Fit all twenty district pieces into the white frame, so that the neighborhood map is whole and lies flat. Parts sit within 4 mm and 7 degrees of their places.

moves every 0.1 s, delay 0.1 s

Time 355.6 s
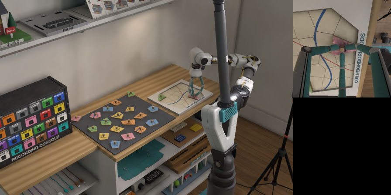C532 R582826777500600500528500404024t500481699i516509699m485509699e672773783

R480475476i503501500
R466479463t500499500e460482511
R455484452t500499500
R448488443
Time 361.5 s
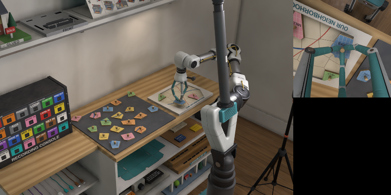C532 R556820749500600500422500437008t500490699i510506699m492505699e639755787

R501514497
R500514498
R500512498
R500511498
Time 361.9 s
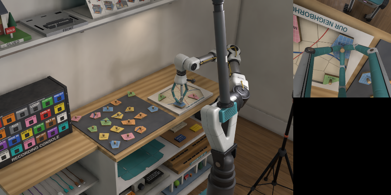C532 R556825749500600500420500441008t500490699i510506699m492505699e639757787

R500508497m508493497
R500506495
hold
hold
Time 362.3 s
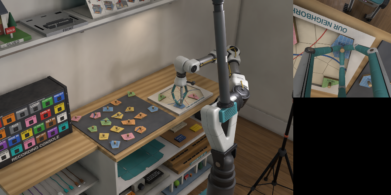C532 R556828748500600500419500441008t500490699i510506699m491505699e638759788

hold
Ri491494496m509495496
hold
hold
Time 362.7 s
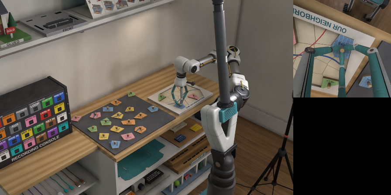C532 R556828748500600500419500441008t500489699i510505699m491505699e638759788

Rt500504499i495497498m504497498
R500500499t500499500i499500500m499500500
Ri501501500
R500499499t500498500i501501500m499500500
R500497499t500498500i502501500m498501500
R500494498t500497500i502501500m497501500
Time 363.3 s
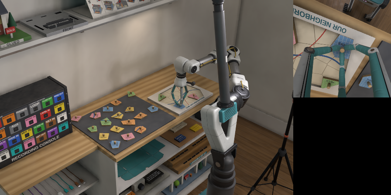C532 R556828748500600500420500441012t500488699i511507699m490505699e638759788

R499487497t500492500i507504500m492505500
R496480494t500491500i507504500m491505500
R488476486i506503500e487485497
R479475477m497502500e474480495
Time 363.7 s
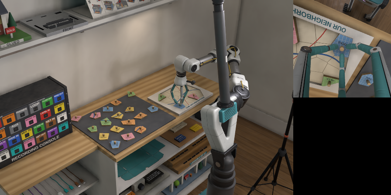C532 R556825747500600500419500441027t500479699i517510699m482509699e638758787

R466479464i501501500e456477493
R455484453e440479489
R447489445e429480484
R443490440e424482477
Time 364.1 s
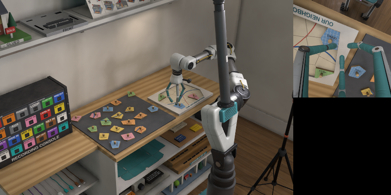C532 R547818738500600500420500441033t500477699i520512699m479511699e625750785

R442493438e424485472
R441496437e426488468
R441498437e428492463
R441500437e431494459
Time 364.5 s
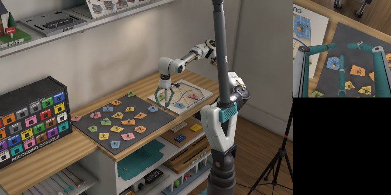C532 R529816720501600501419501441033t500477699i520512699m479511699e599744776

R441502437
R442503438
R446504442
R452505448e453504454
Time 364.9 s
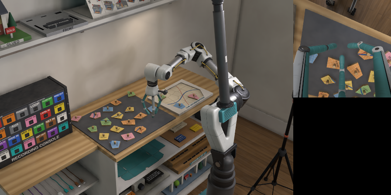C532 R510817700501600500419501441033t500477699i520512699m479511699e577743761

R463506460
R474506472
R486504484
hold
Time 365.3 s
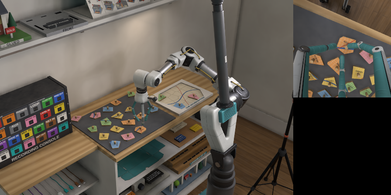C532 R496818686501600500419501441033t500477699i520512699m479511699e564744748

hold
hold
hold
hold
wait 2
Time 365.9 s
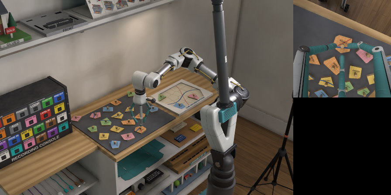C532 R495819684500600500420500441033t500477699i520512699m479511699e562744746

R500500499
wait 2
R500511499t500505500i496497500m505498500
R500522499t500511500i491494500m510495500
R500527498t500511500i490494500m510494500
R500523498t500502499i497498499m503498499
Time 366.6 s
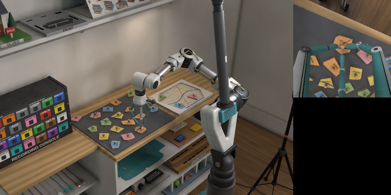C532 R495822684500600500419500441023t500483699i516509699m484509700e562746747

R501514498t500506498i492495497m508495497
Rt500499500i500501500m500501500
R500502499t500504500i496498499m505497499
Rt500507498i491495497m510494497
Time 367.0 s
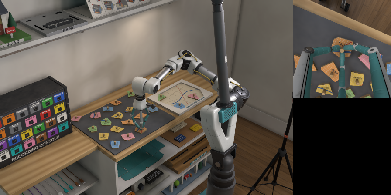C532 R495828684500600500420500441010t500488699i510505698m490506698e561749747

hold
Ri491495497
Rm508495497
hold
R500499499
R501495500
R503489503
R510481512
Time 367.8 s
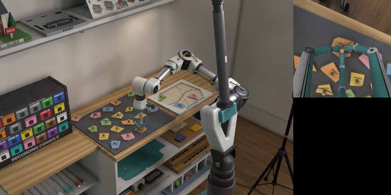C532 R495828684500600500419500441008t500489699i509505698m491505699e561749747

R518475523500499501500e524487522
R530476537e535488533
R539479549500498500500e547491544
R546484558e554498549
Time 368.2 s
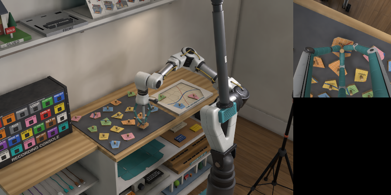C532 R499822691499600500420499440008t500489699i509505699m491505699e567745753

R549488563500497499500e559502549
R551493565500497499500e564505547
R552495566500497499500e568508544
R552497565501497499500e569512540
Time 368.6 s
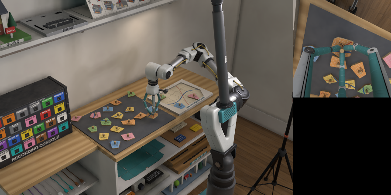C532 R514818710499600499422499438008t500489699i509505698m491505699e586745769

R552499565501497499500e572514536
R551500566e573517531
R551500566501498499500e574516525
R551500565500498499500e573520520
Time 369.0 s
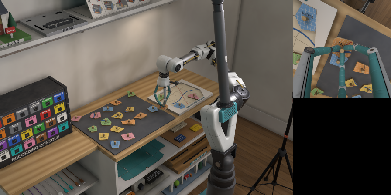C532 R531817732499600500424499436008t500489699i509505698m491505699e609748781

R551501565500497499500e573521515
R551502565500497499500e573523511
R551503565501497499500e571522506
R548504560e563522502
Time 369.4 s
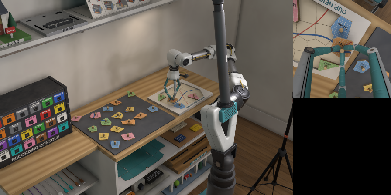C532 R547818754499600499425499433008t500489699i509505698m491505699e632755787

R542504553501498499500e553519499
R532505540501498500500
R522504528
R513503515
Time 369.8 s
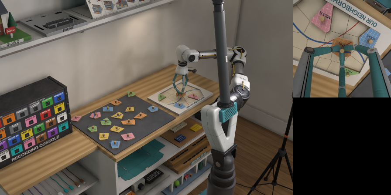C532 R561820772499600499427499432008t500489699i509505698m491505699e650761787

hold
hold
hold
hold
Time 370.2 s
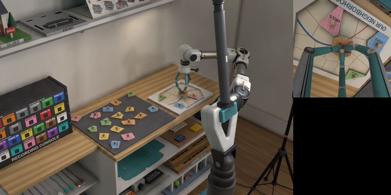C532 R564821776499600500428499431008t500489699i509505698m491505699e654762787

R500504498
R499510498
R500514498500501499500
R500514499
R500512499
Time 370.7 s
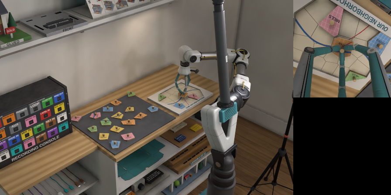C532 R564823776500600500427500431008t500489699i509505698m491505699e654763787

R500510498
R501508498
R502505498
hold
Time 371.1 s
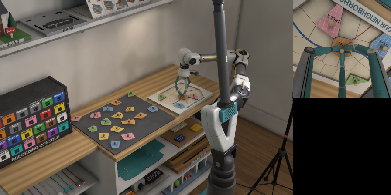C532 R564827776500600500427500432008t500489699i509505698m491505699e654765787

R501500499
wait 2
R500500499t500503499i496498498m505497498
Rt500499500i499500500m500500501
Ri501500500m499500500
Rt500498500i501501500m498501500
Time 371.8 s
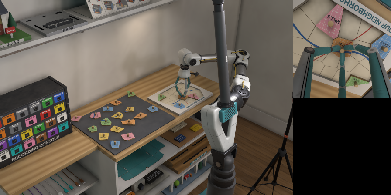C532 R564828776500600500427500432009t500489699i510505699m491506699e654766787

R500497499t500498500i502501500m498501499
R500494498t500497500i502501500m498501500
R498487498t500491500i508504500m492504500
R495480496t500492501i508505501m492505501
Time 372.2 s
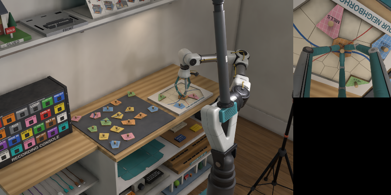C532 R564828776500600500427500432015t500486699i512507699m488507699e655766787

R485476492t500494501e486488501
R474475487e473482501
R458479480
R445484474
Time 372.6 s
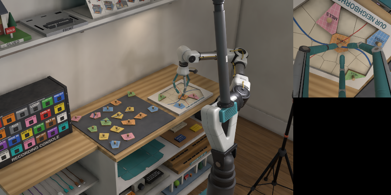C532 R561822774500600500427500432032t500477700i520511700m480512700e650762787

R435488469
R430490467e428485495
R428492466e427488491
R427495466e427489486
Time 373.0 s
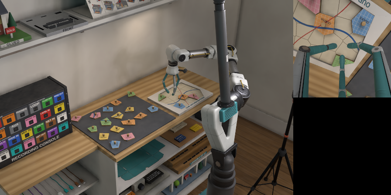C532 R542817766501600500427500432033t500477700i520511700m480512700e630756787

R427497466e428493482
R427499465e430495478
R427500466e429498473
R427501466e431500469
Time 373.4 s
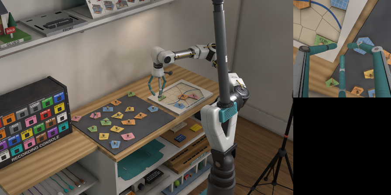C532 R519816756501600500427500432033t500477700i520511700m480512700e605752781

R427502466e432502464
R428503466e434505460
R433504468e439506458
R440504471
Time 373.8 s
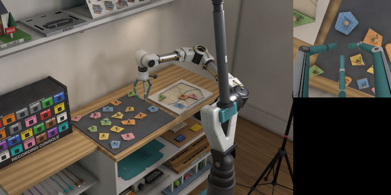C532 R495817745501600499427500432033t500477700i520511700m480512700e583752770

R454505478
R469505484
R483504491
hold
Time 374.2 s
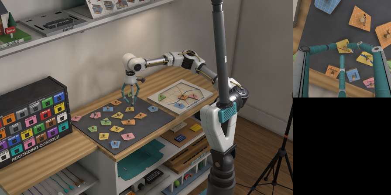C532 R478819738501600500427501432033t500477700i520511700m480512700e568754758

hold
hold
hold
R500510498t500503500i497498500m503498500
R500520498501499501500t500509500i492496500m508495500
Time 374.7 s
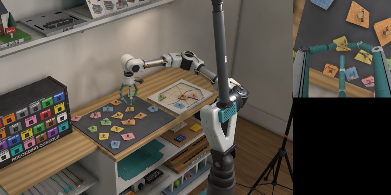C532 R476820737500600500427500432033t500477700i520511700m480512700e566755757

R500525498t500512500i489494500m511494500
R500522498t500504499i495497499m505497499
R500514499t500508497i490494496m510494496
Rt500501500i499499500m501499500
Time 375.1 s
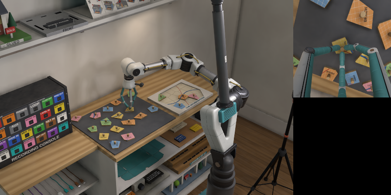C532 R476826737500600500428500431011t500488699i510506700m490506700e566758758

Rt500505500i495497499m506497499
Rt500508498i490494497m510494497
Rm510494496
Rt500508497i490494496
